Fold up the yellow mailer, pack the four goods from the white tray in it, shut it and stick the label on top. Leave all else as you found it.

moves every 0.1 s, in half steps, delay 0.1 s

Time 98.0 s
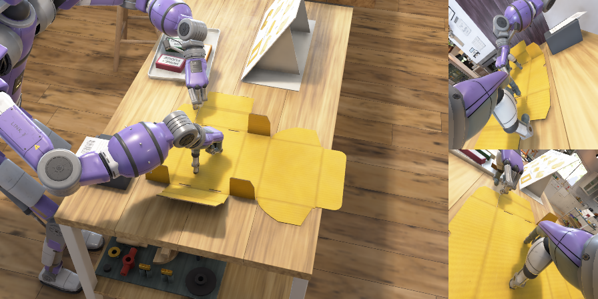C546 R492766500505600497561499579058t513495624i515593627m506544566r490542558e412721446 L482764552503598479487521597029t516484607i516422608m506457575r490459566e430718638

L502528493
L498512483
L498504483
Ri500501500 L498502489
Rm500500501 Lt501500500
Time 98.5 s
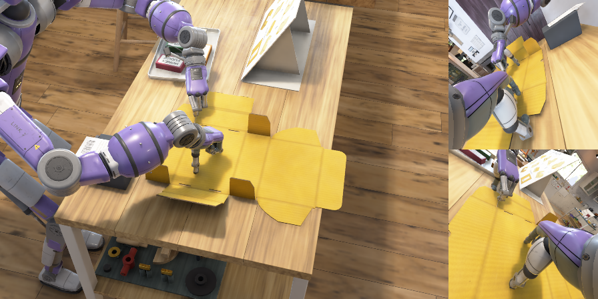C546 R492766500505600497561499579058t513495624i515593627m506544566r490542559e412721446 L482769551503598480487521597030t515484607i516422608m506457575r490459566e430721637

Rt502504501
hold
Lt502499499
L501504501
L504506507
L501506504
Rt502505501i501499500m500500499 L500504497t502500500
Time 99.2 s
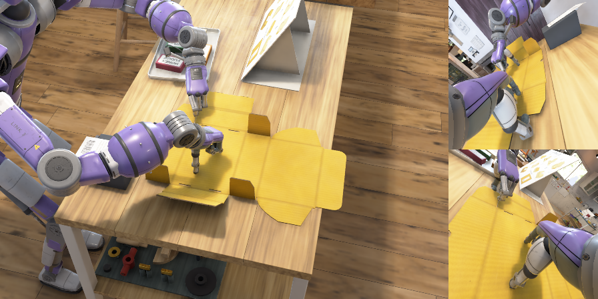C546 R492766500505600497561499579059t513496625i514594627m506544567r490542559e412721446 L482769551503598479487521597029t516483607i516422608m506457575r490459566e429721637

L499504493
L499504490t502501500
Rt502503501i501500500 L498504491
Rt502502501i501501500m500499501r500500501
Rt502501501i501502500m500499502r500500502
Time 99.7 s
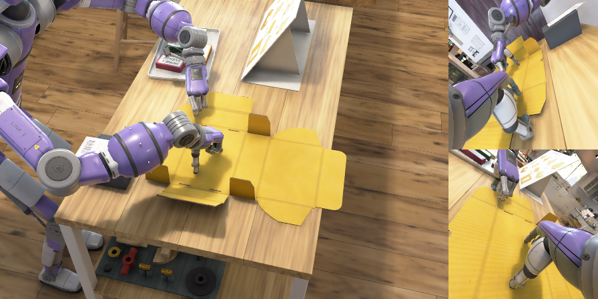C546 R492766500505600497561499579059t513495625i515595627m506544566r490542559e412721446 L482769551503598480487521597030t516484607i516422608m506457575r490459566e430721637

Ri501503499m500499503r500499502
Ri500502499m500500503r500499502
Rt502506501i501497501 L499500493
Rt502512501i501492501m500501499r500500499 L498496491
Rt502518502i501487502m500500497r500501497 L498490491
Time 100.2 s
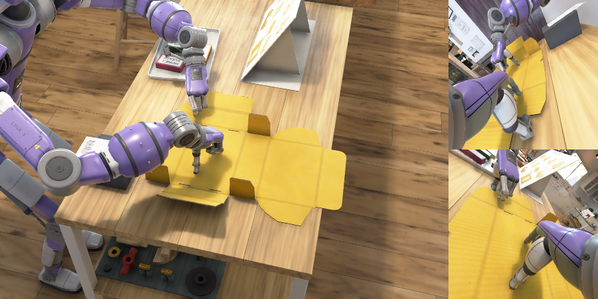C546 R493766500505600497561499579059t513495625i514594627m506543570r490541562e412721446 L482769551503598480487520597030t516484607i516422608m506457575r490459566e430721637

Rt502516502i501487501 L499486493
Rt502512502i501491501m500500497r500501497 L500484492t501498499
Rt502510502i501494501m500500497 L500482492
Rt502506501i501497501r500501498 L499480490
Rt502504500i500499500m500501498 L498478489
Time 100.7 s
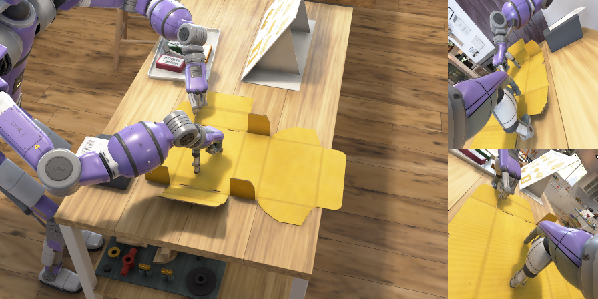C546 R493766500505600497561499579056t513497625i514593627m506544565r490542558e412721446 L482765550503598479487521597030t516484607i516422608m506457575r490459566e430720637

Rt502502501i500501500m500501500r500500501 L498478486e508488500
Rt502505501i500499500 L498478483
Rt502504501i501500500r500500501 L497478481
Rt502507501i501495501r500500499 L497480481
Rt502508501m500500499 L501500501
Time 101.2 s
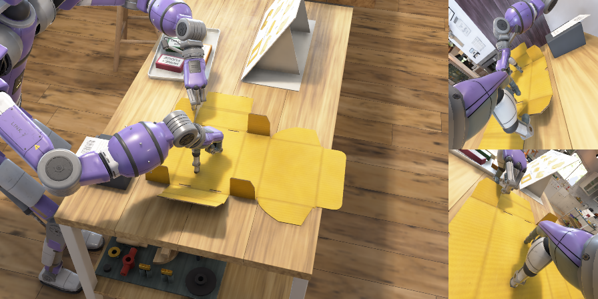C546 R492766500505600497561499579056t513498625i514594627m506545564r490542558e412721446 L481759547503598480487521597029t516484607i516422608m506457575r490459566e432718637

Rt502505501i501497501 L506522522t500499500
Rt502506501i501496500r500501499 L510544532
L510554526
Rm500500499 L505546512t500501500
L500528494
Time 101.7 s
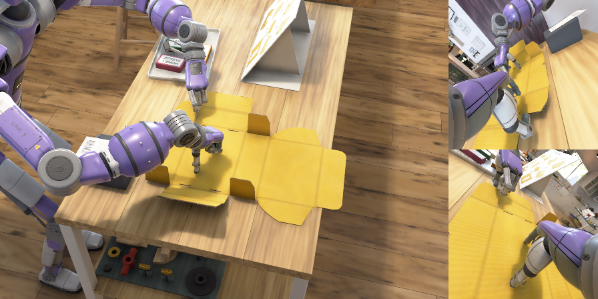C546 R493766500505600496561500579056t513497625i515592627m506545563r490543556e413721446 L482766552503598479487521597028t516483607i516422608m506457575r490459566e430719638

L498512486
L498504483
L499502487
L500502494t500501500
hold
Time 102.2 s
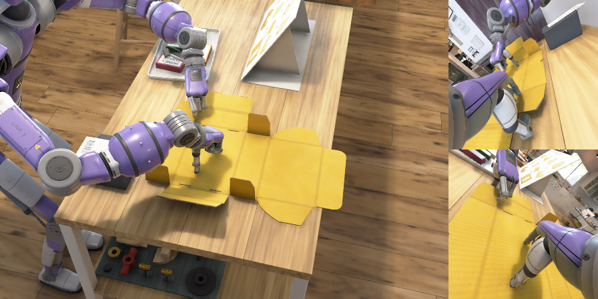C546 R493766500505600497561500579056t513497625i515591627m506545563r490543556e413721447 L482769549503598479487521597029t516484607i516422608m506457575r490459566e430721636

hold
L500502492
L498500483
L495488477
L496472474
L494456467
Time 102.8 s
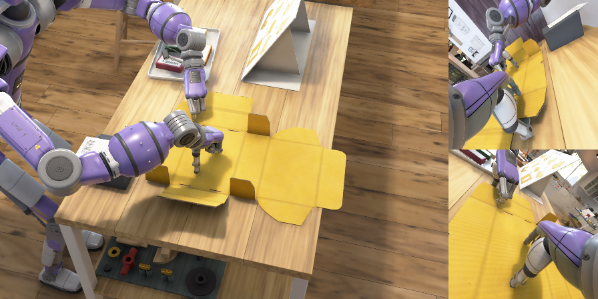C546 R493766500505600497561500579056t513497625i515591627m506545563r490543556e413721447 L481768547503598479487521597030t516484607i516422608m506457575r490459566e431722635

L492448459
L488454448
L486466437t500499500e528496469
L485486433
L485502430
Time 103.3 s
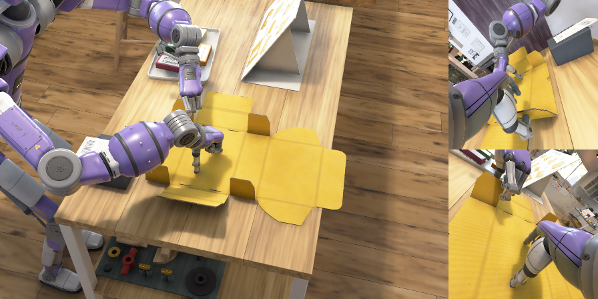C546 R493766500505600497561500579056t513497625i515591627m506545563r490543556e412720447 L478757535503598479487521597030t516484607i516422608m506457575r490459566e436720630

L485522436
L486538440
L491550454
L493552469
L498534486
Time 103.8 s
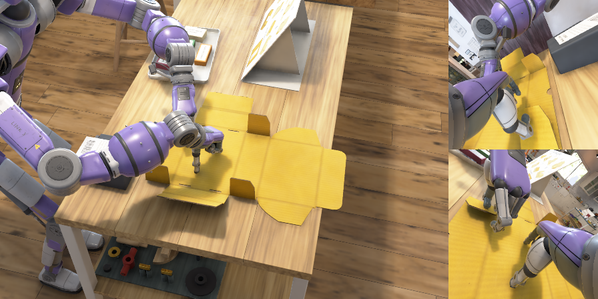C546 R493766500505600497561500579056t513497625i515591627m506545563r490543556e413720447 L474763519503598479487521597029t516484607i516422608m506457575r490459566e440727619

L500514494
Lt500501500
hold
L501504501t500497500i500502500
L502476514500498500500t501491500i501508500
L507444531500496500500t501494500i500504500
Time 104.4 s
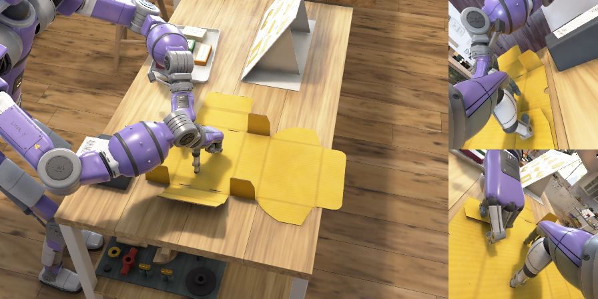C546 R493766500505600497561500579056t513497625i515591627m506545563r490543556e412720447 L474767517503598480487521597029t516483607i516422608m506457575r490459566e440728617

L513414547t501495498i501505498m500500498r500500498
L514410554500500497500t501490497i502510496m500500497r500500497
L505434553504506483500t502483494i503516493m500500497r500500497
L495466548507512466500t502483494i503516494m500500497r500500497
L489484545510514458500t500506503i499496504m500500503r500500503
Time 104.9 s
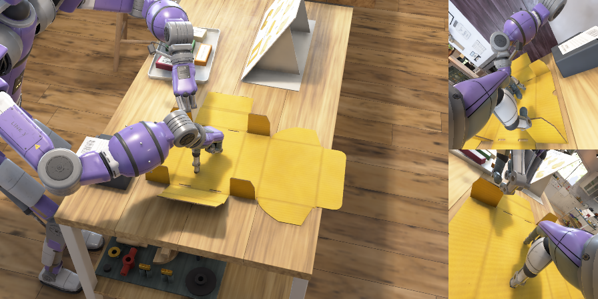C546 R493766500505600497561499579056t513497625i515591627m506545563r490543556e412720447 L475748529509598480488520597006t517468604i518437604m506457572r490459564e439719627

L490488542510514458500t499512505i498491505m500500502e472472550
L490506534507512466500i498491505m500500502r500500503
L495524524505510476500m500500501
L498538513502506487500
L501540504502502496500
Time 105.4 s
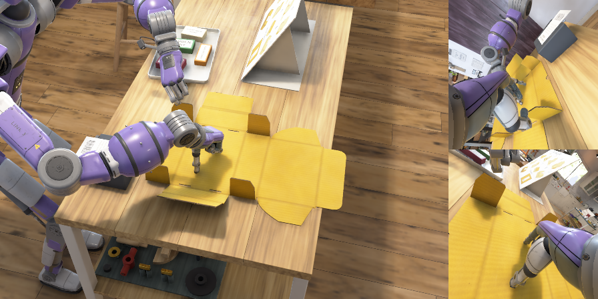C546 R493766500505600497561500579056t513497625i515591627m506545563r490543556e413720447 L474748539538591485505515599013t517473606i518434607m506457573r490460566e432714638

L501540499
L501534499
L501520499
L501508499
hold
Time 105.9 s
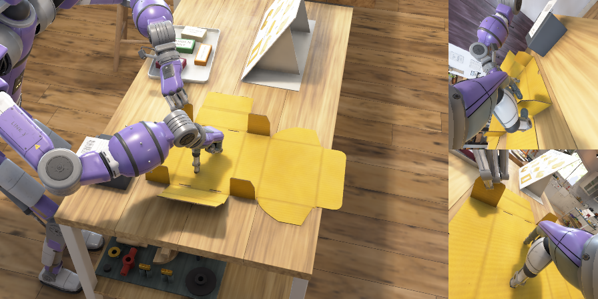C546 R493766500505600497561500579056t513497625i515591627m506545563r490543556e413720447 L474756540540591485506514599013t517473606i517433608m506457574r490460566e430717639

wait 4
L504500499
hold
hold
L501502499
hold
Lt500495500i500505500
hold
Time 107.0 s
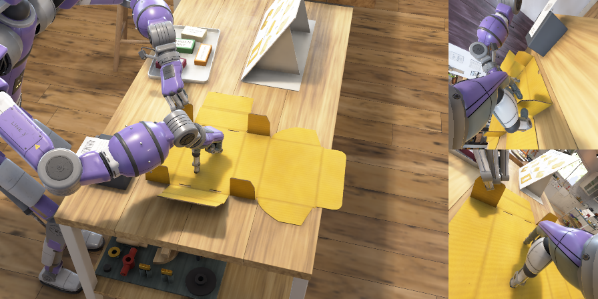C546 R493766500505600497561500579056t513497625i515591627m506545563r490543556e412720447 L474756539540591485506514599013t517473606i517434608m506457574r490460566e431717638

Li500505500
Lt500498500i500505500
Li500505500
Lt500498500i500505500
Lt501497500i501505500
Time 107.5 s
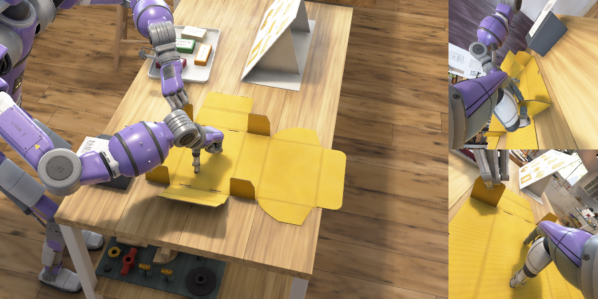C546 R493766500505600497561500579056t513497625i515591627m506545563r490543556e412720447 L474756539540591485506514599003t517468606i518442608m506457574r490460566e431717638

Lt501496500i501505500
Lt500496500i501505500
hold
Lt500497500
Lt501495496i501506495m500500499r500500499
Lt502488492i503513491m500500497r500500497
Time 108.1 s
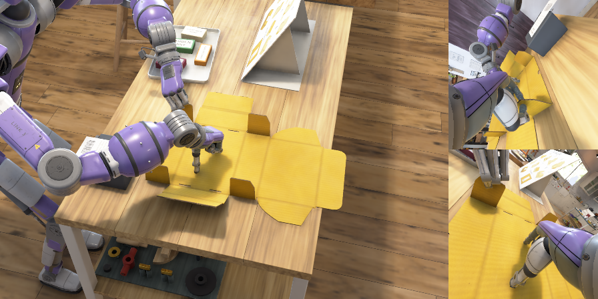C546 R493766500505600497561500579056t513497625i515591627m506545563r490543556e412720447 L474756539540591485506514599000t518463607i519448609m506457574r490460566e430717638

Lt503483488i504518486
Lm500500497r500500497
Lt503481488i505519486m500500497r500500497
Lm500500497
L501500499m500500497r500500497
hold
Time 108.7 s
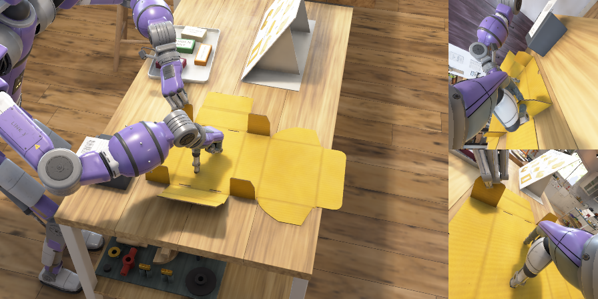C546 R493766500505600497561499579056t513497625i515591627m506545563r490543556e412720447 L474756539540591485506514599000t517463606i519449609m506457569r490459561e431717638

Lm500500497r500499497
L503502497
Li505518485m500500497r500499498
L506500497
L511496498501498504500
